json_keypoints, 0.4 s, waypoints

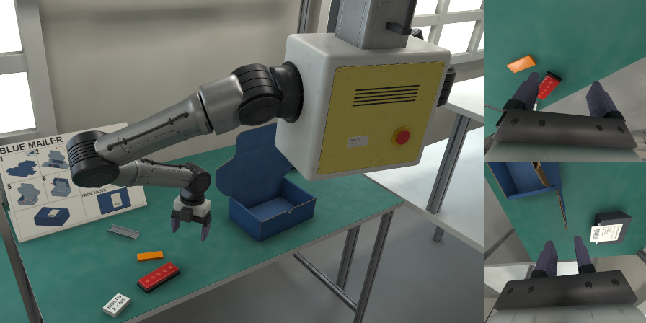R 499 -176 1069, 0 0 -100, 95 30 0, 31. L 237 313 910, -5 6 -100, -62 -78 -2, 81. Base. Camera -767 589 1733, 80 -34 -49, -35 -93 7
{"right": {"points": [499.9, -176.6, 1189.2, 475.1, -184.0, 1069.2, 523.9, -168.5, 1069.1]}, "left": {"points": [242.7, 305.6, 1030.0, 205.3, 273.3, 909.5, 268.4, 352.5, 911.2]}, "base": [0.0, 0.0, 0.000]}

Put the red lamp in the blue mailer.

{"right": {"points": [499.6, -176.9, 1188.7, 475.1, -184.2, 1068.7, 524.0, -168.9, 1068.7]}, "left": {"points": [187.0, 414.2, 981.3, 136.1, 403.1, 861.9, 226.7, 448.3, 862.0]}}
